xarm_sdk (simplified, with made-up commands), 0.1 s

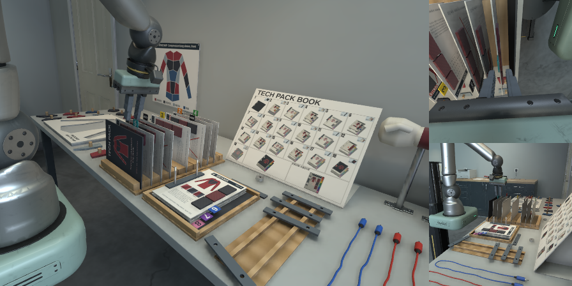R 343 116 187, -5 26 -96, -100 -1 5, 19. Camera 12 -493 349, 71 62 -33, 68 -73 8
arm.set_servo_cartesian([342.6, 116.2, 186.7, 177.1, 15.1, -90.4])
arm.set_gripper_position(147)

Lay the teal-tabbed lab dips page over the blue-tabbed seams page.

arm.set_servo_cartesian([341.6, 115.9, 158.7, 177.2, 15.0, -90.5])
